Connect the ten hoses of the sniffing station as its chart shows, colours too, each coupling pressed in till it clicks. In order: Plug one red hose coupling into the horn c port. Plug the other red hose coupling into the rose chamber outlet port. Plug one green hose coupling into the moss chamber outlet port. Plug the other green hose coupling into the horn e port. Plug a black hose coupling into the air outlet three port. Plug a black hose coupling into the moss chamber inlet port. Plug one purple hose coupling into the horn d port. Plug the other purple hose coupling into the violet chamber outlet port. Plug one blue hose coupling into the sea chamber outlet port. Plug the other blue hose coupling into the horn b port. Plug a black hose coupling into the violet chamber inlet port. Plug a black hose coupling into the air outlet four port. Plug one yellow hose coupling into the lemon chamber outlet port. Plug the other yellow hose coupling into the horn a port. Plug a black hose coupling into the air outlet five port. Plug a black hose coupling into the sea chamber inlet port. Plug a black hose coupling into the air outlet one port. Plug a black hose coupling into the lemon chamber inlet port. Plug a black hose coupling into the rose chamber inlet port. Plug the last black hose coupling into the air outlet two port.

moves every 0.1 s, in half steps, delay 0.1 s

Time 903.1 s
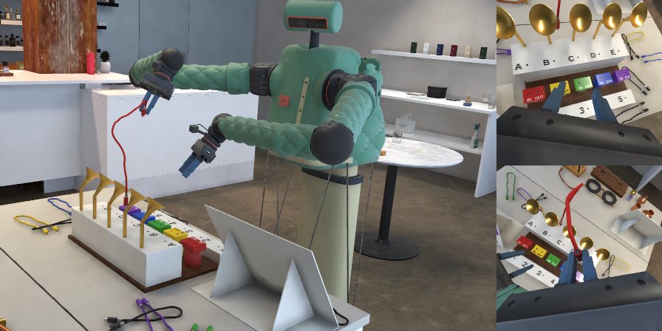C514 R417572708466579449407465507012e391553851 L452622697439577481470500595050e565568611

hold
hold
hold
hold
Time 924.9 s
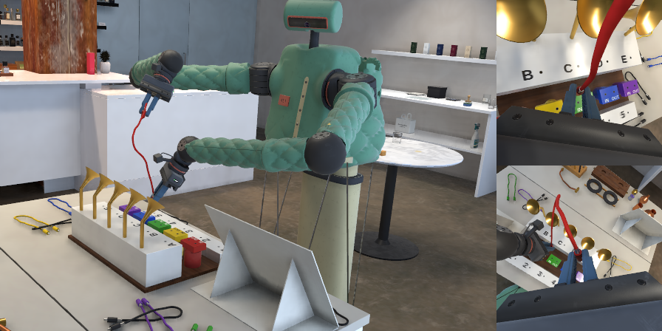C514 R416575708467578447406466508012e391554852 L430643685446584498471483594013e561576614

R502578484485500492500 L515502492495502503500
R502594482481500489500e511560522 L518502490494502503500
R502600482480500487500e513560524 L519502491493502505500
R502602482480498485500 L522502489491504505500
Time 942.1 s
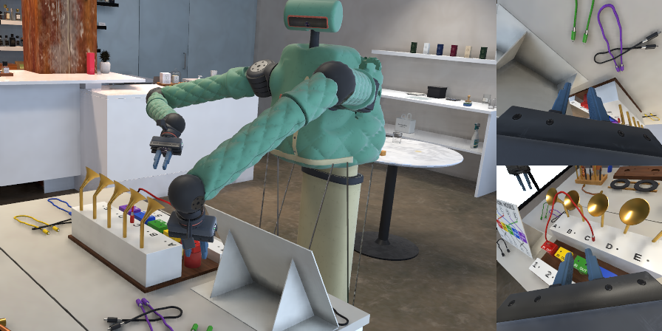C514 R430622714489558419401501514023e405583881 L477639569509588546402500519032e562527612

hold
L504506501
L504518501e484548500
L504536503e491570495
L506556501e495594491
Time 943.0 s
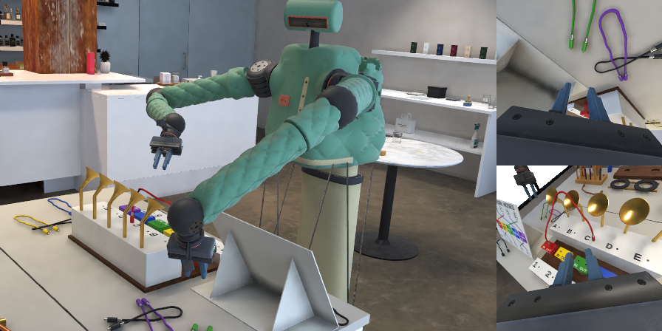C514 R430622714489558419401501514023e405584881 L478655569510588546402500520032e565546610

L506580503e473600518
L504564503e462574523
L502538502e463556519
L504524503e467544518
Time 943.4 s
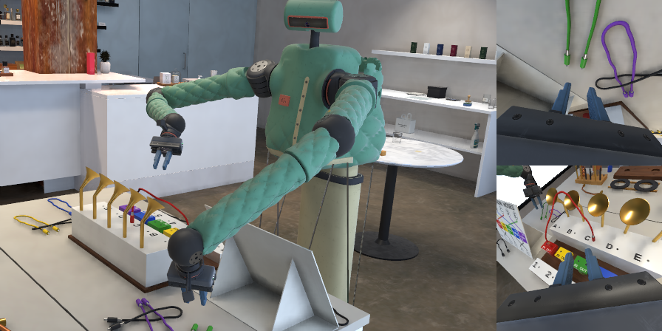C514 R430622714489558419401500514023e405583881 L478672569509588547402500519032e564563611

L502508502
hold
hold
hold
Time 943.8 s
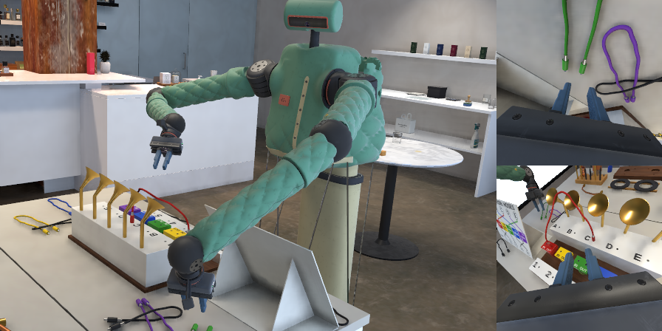C514 R430622714489558419401500514023e405583881 L478676569509588546402500519032e564566611

hold
Le466510513
Le455498516
Le451494517
Le451498517
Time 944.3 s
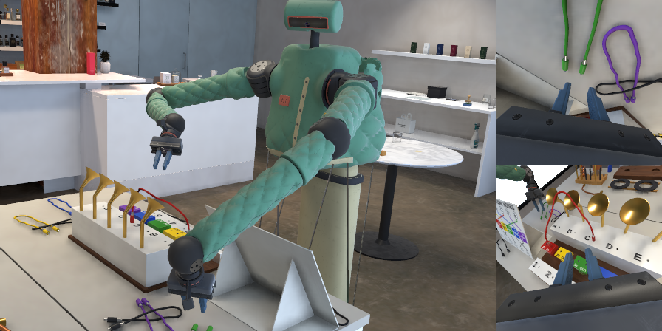C514 R430622714489558419401500514023e405584881 L478676569509588546402500519032e562564612

Le453498520
Le449498521
L504496501e451502521
Le459512519
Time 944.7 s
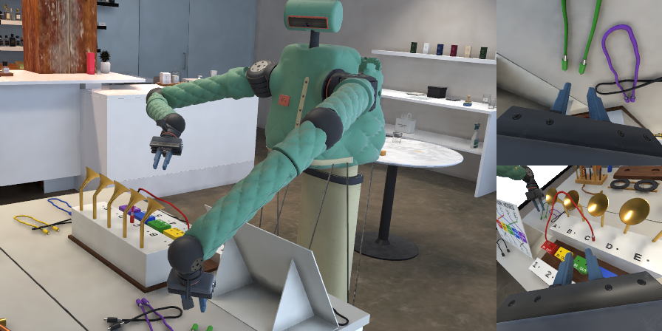C514 R430622714489558419401500514023e405584881 L478676569509588546402500519032e556558613

hold
hold
hold
L504504501500498500500
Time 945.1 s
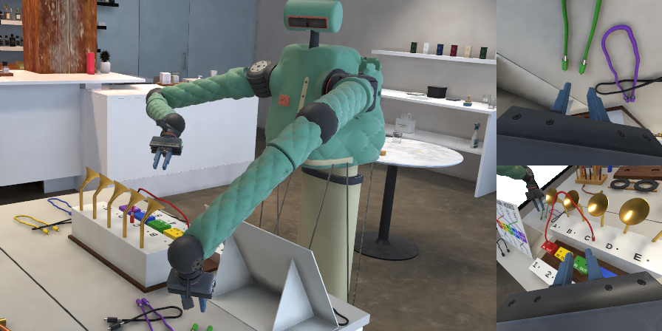C514 R430622714489558419401501514023e405584881 L478676569509588546402500519032e553555614

L504514501e484552512
L504530503500498500500e486572512
L504542503500496500500e486582516
L504550503e483588522
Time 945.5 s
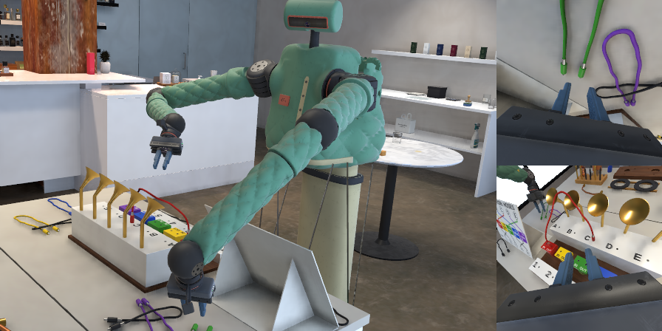C514 R430622714489558419401501514023e405584881 L478680569509588547402500518032e554560614

L502544500498498500500e481586524
L504536503498498500500e481576522
L504526503e479564523
L504516503e479556521
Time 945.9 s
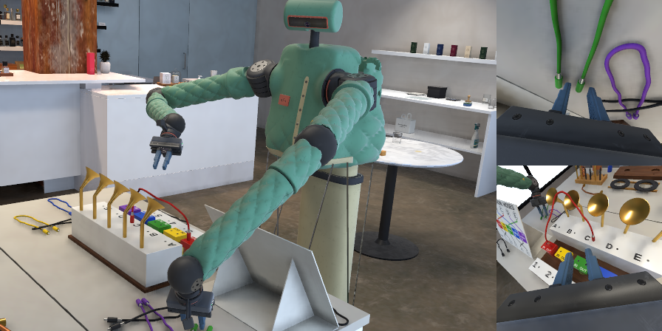C514 R430622714489558419401501514023e405584881 L478689569508588546401501516032e554571616

L504508503e477550519
hold
L504500501
hold
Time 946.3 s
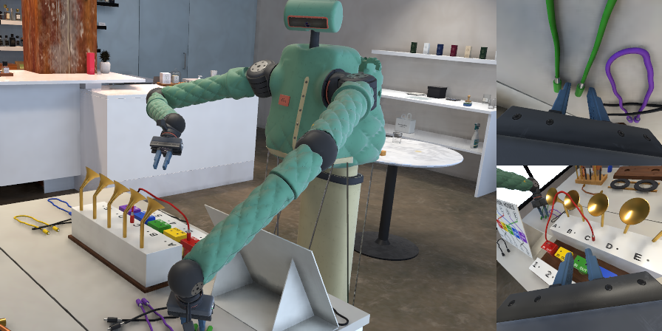C514 R430622714489558419401501514023e405584881 L478691569508588546401500516032e555575616

L504500501500500500468
hold
hold
hold
hold
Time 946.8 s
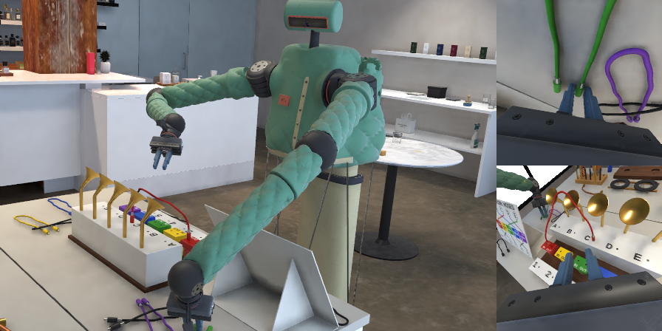C514 R430622714489558419401501514023e405584881 L478691569508588547401500516013e555575616

hold
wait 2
R502498502 L506494503
R499498506502502500500 L506488503e486524510
R497496510504504499500 L504476503e495522505
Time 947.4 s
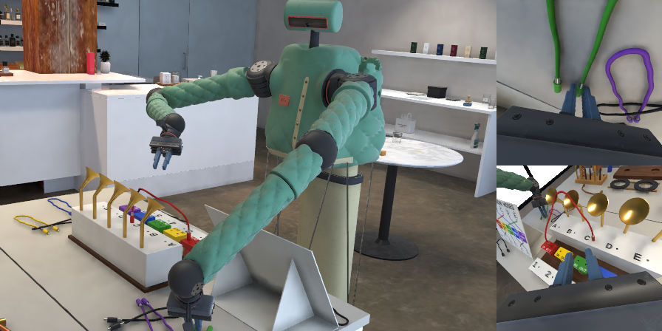C514 R430622714489558419401501514023e405584881 L478691569508588546401500516012e555575616

R496496516504504499527 L504464503e502512502
R491496521506506499500 L502450502500500502500
R488498527508508499500 L502438500499502504500
R484496530510510497500 L500426500499502504500
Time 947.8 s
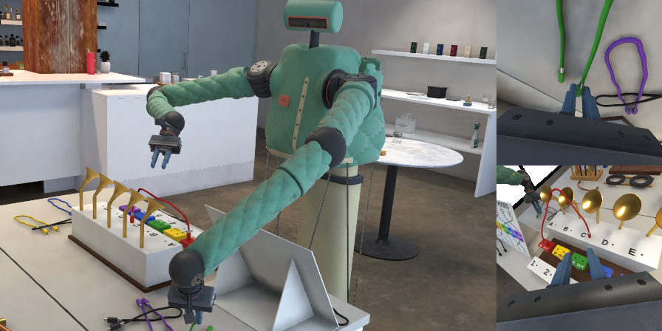C514 R428622717486561422402501518040e405582883 L478684569507588546401500516012e561572613

R481496534510510497500 L502416500499502504500
R476496541513514496500 L500402502499504508500
R476496545515514496500 L500396502499504508500
R478496541514514498500 L500392502499506510500e517446492
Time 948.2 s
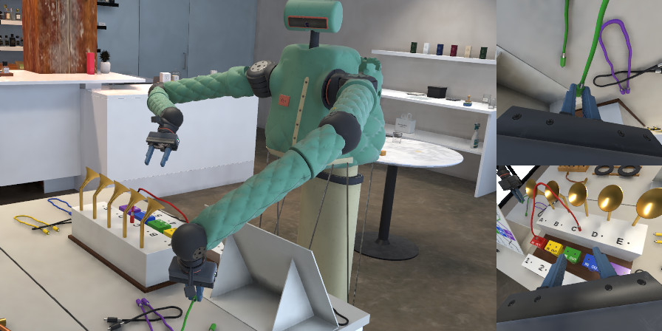C514 R423622725482568429404502526050e406578887 L478666569505589545402495519012e569560609

R479496537512512498500 L500390500499506510500
R481498534510512497500 L500386498498506512500
R486498528510510497500 L500392502498506512500
R489496523508508499500 L500390502498506512500e518454499
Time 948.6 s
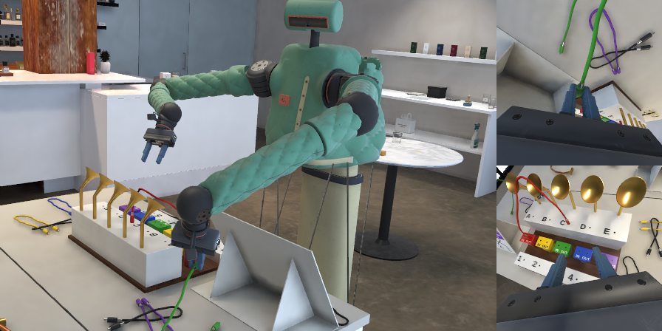C514 R419622732477574436406501534050e407574891 L477644569500590543403489523012e578546606

R489496519506506501500 L499388504498508512500e516454500
R494496513504504501500 L499392508496508512500e510458499
R499496508 L496398514497506510500e512466502
R501498504 L493398523496506512500e512464502
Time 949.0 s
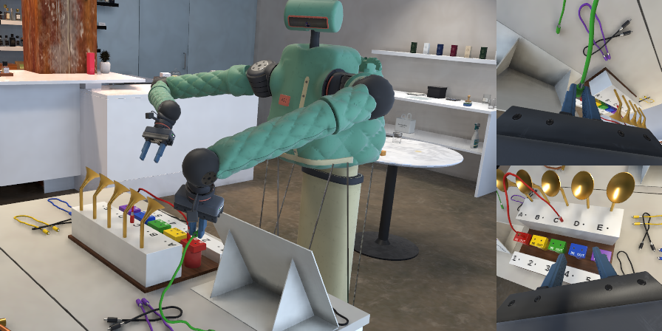C514 R417621736475576440407500538050e408572893 L476622570494591541406481528012e586534605

L492402531498506512500e512464504
L489404537496508512500
L486408544496508512500
L485412552496506512500
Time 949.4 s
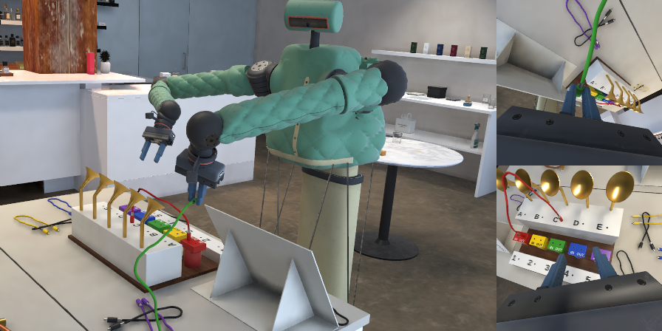C514 R417621736475576440407500538050e408572893 L474603577489591539409474533012e594525606

L484412558496506512500e505470505
L481414564496506512500e499466506
L478412568496508512500e495466507
L480414568496508512500e495470507
